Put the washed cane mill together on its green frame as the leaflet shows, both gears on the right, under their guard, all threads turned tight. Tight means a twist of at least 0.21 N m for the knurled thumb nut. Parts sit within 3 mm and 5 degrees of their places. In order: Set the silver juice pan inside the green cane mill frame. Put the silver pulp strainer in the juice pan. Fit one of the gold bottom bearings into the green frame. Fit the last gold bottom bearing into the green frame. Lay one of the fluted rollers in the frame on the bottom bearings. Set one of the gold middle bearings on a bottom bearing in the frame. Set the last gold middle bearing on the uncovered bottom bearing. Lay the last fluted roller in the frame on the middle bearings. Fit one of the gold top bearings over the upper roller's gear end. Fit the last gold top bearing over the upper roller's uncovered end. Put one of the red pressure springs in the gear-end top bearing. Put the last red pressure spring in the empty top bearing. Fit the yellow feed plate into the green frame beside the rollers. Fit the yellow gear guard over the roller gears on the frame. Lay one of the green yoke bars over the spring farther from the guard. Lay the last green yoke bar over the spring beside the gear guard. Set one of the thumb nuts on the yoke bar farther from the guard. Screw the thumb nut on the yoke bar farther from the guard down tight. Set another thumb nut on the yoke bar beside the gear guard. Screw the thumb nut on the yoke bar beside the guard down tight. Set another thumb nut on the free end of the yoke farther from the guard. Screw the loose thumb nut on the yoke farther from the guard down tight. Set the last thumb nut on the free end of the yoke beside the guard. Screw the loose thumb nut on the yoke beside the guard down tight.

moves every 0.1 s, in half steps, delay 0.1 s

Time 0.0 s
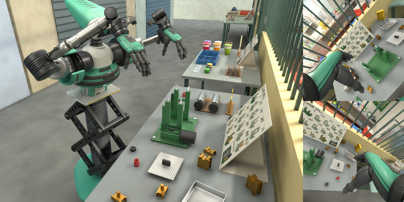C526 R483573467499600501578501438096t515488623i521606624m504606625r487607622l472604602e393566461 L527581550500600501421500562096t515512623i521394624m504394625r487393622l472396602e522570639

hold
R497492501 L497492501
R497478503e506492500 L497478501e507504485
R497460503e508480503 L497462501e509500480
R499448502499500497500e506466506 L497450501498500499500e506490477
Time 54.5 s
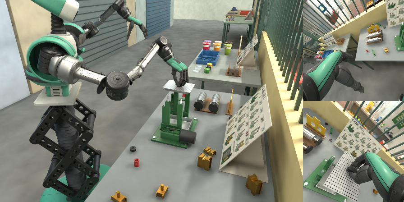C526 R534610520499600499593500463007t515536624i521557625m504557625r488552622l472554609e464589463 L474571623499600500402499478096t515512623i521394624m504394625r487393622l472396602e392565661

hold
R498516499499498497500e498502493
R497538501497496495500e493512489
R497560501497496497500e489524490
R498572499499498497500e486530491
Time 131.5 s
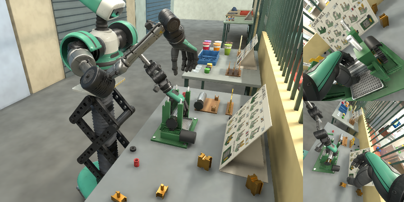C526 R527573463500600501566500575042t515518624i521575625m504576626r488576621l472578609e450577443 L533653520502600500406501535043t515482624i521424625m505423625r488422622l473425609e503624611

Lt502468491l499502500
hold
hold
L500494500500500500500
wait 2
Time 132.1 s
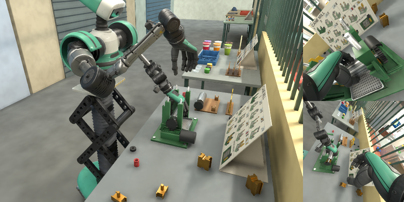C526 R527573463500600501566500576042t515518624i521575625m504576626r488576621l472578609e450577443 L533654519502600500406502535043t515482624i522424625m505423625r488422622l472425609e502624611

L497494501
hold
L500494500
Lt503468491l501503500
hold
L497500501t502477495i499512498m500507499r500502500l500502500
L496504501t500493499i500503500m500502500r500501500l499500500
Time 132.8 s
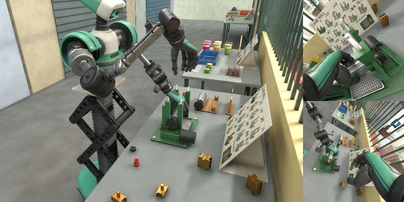C526 R527573463500600501566500576042t515518624i521575625m504576626r488576621l472578609e450577443 L533654519502600500406502535043t515482624i521424625m505423625r488422622l473425609e502624612

L493506502502500501500t500501500i500499500m500499500r500499500l499499500
Lt500501500i500499500m500499500r500498500l500498500
L495504503501498503500t500502500i500499500m500498500r500498500l500498500
Lt500503500i500499500m500498500r500498500l500498500
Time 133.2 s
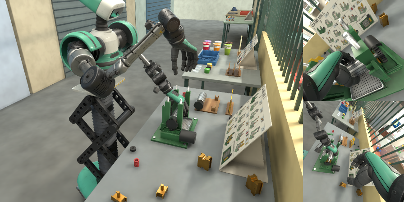C526 R527573463500600501566500576042t515518624i521575625m504576626r488576621l472578609e450577443 L533654520502600501406502535047t515483624i521421625m505421626r488420622l472423609e502624611

Lt500508500i500495500m500494500r500494500l500494500
L497502501t500509500i500490500m500490500r500490500l499488500
Lt500506500m500493500r500493500l500489499
Li500497500m500499500r500498500l501496500
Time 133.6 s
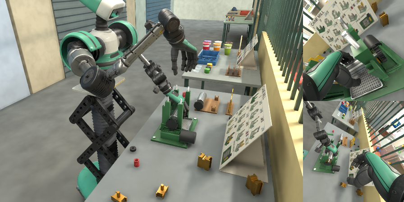C526 R526573463500600501566500576042t515518624i521575625m504576626r488576621l472578609e450577443 L533655520501600501406501534063t515491624i522414626m504413626r488412622l471412609e502624611

Li500502500m500503500r500503500l501500500
R501504498t500499500i500501500m500501500r500501501l500501500 L500494500
R506518496499500497500 L500476500
R511536491497498497500 L500456500t500499500
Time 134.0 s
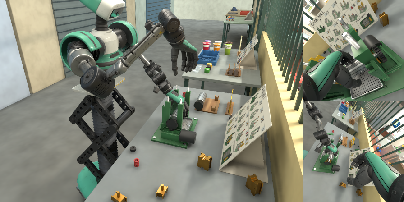C526 R527573463500600501566499576043t515518624i521576625m504576626r488576622l472578609e450577443 L533654520501600501406501534063t515492624i521414626m504414626r488413622l473410609e502624611

R520560485496498494500 L500438500
R528582480494498492500 L500428500
R530592479492496491500 L501426498
R531596477491496491500 L501426498e524476479
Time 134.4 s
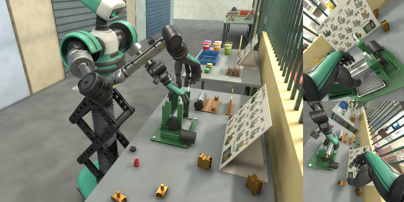C526 R533590459505600496564499577044t515517624i521576625m504577626r488577622l472579609e447585443 L533638520501600501406501534063t515492624i521414626m504415626r488414622l472410609e506621607

R531596477491496489500 L500426500
R531596477493496489500 L500424500
R530596479492496491500 L500424500
R530598479491498491500 L504426508500502500500
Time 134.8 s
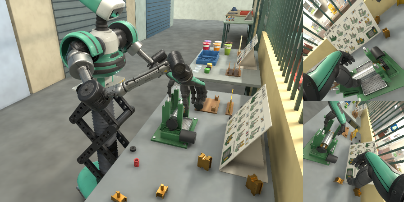C526 R540611453512599491562500579044t515517624i521576625m504577626r488577622l472579609e445593445 L533622520501600501406501534062t515492624i521414626m504415626r488414622l472410609e510616602

R531598477491498489500 L509432530500510500500
R533596477493496489500 L516438558500518500500
R532596479493496489500 L525448584499520502500
R532594479491496489500 L530458601499520502500e516476598
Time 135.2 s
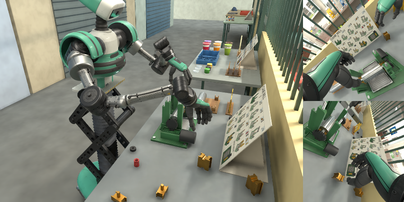C526 R547632448520597486560500580044t515517624i521576625m504577626r488577622l472579609e446599448 L536609531501600500410501544062t515492624i521414626m504415626r488414622l472410609e513613609

R530590480491498489500 L532462608500520500500e519454627
R527582482492498491500 L532462608500518500500e506450626
R520562485494498492500 L530464607499516502500e488464612
R513538492 L528464604499516502500
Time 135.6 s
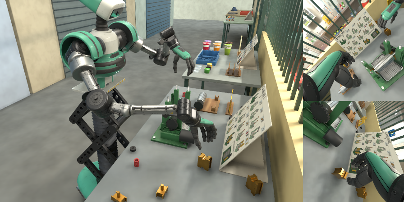C526 R552649444525595482558500581044t515517624i521576625m504577626r488577622l472579609e448603452 L541602551502600500416501555062t515492624i522414626m504415626r488414622l472410609e515606629

R506518496 L525464601499516502500
L524464592502514501500
R500500500 L517472569502510501500
L510482546500508500500
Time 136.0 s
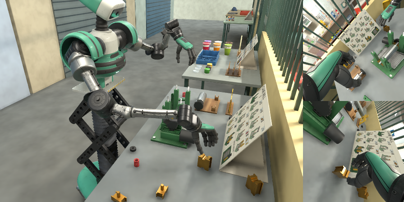C526 R553652443527594481558500581044t515517624i521576625m504577626r488577622l472579609e450605453 L546594572501600500424501565062t515492624i521414626m504415626r488414622l472410609e508600650

L506490521
L504496508
hold
L499500502
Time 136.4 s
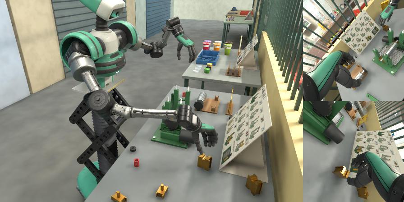C526 R553652443527594481558500581044t515517624i521576625m504577626r488577622l472579609e450605453 L547593575501600500425501566062t515492624i521414626m504415626r488414622l472410609e507599653

hold
hold
hold
R501518498498498499500
R501538498
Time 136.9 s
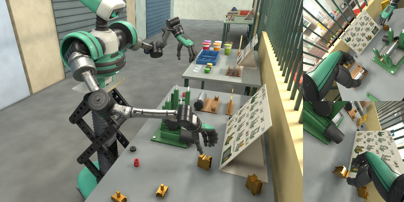C526 R553653443527594481558500582044t515517624i521576625m504577626r488577622l472579609e450605454 L547593575501600500425501566062t515492624i521414626m504415626r488414622l472410609e506599653

R500548500500496500500
R500546500
R501540498
R500534500
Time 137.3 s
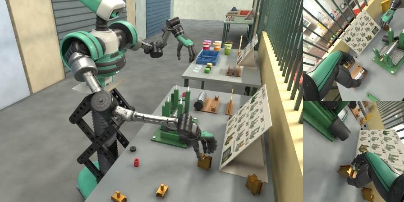C526 R554663443528594481556500583044t515517624i521576625m504577626r488577622l472579609e451607456 L547593575501600500425501566062t515492624i521414626m504415626r488414622l472410609e506599653

R500518500
hold
hold
Rt500503500i500498500m500496500r500497500l500496500
Rt500509500i500492500m500491500r500491500l500491500
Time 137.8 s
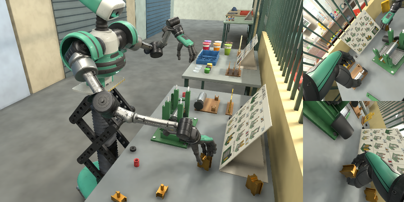C526 R554666443528594481556500583043t515518624i521576625m504576626r488576622l472578609e452608458 L547593575501600500425501566062t515492624i521414626m504415626r488414622l472410609e506599653

Rt500512500i500489500m500487500r500487500l500487500
Rt500512500i500489500m500489499r500488500l500489500
Rt500504500i500496500r500494499l500495500
Rt501505498m501498498r500498499l500497500
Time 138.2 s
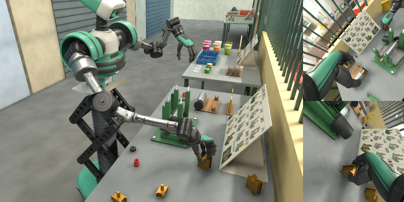C526 R554666443528594481556500583025t515526625i521567626m503566626r487565622l472565609e452608458 L547593575501600500425501566062t515492624i521414626m504415626r488414622l472410609e506599653

Rt502518494i500493498m501496498r500497499l500499500
Rt503529489i500487496m501493497r500497499
Rt503530489i499485495m500491497r500496499
Rt502530489i499484495m500490497r501495498l500499500
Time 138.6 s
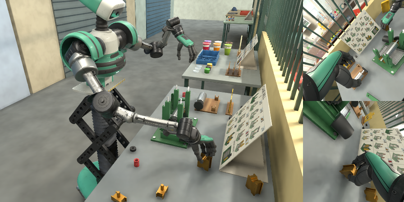C526 R554666443528594481556500583023t516528624i521567625m504566625r487565622l472564609e452608458 L547593575501600500425501566062t515492624i521414626m504415626r488414622l472410609e506599653

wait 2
Rr500496499
R500496500t502528490i500485495r500497499
R499482502e492492491
R497466508501500498500t501527490
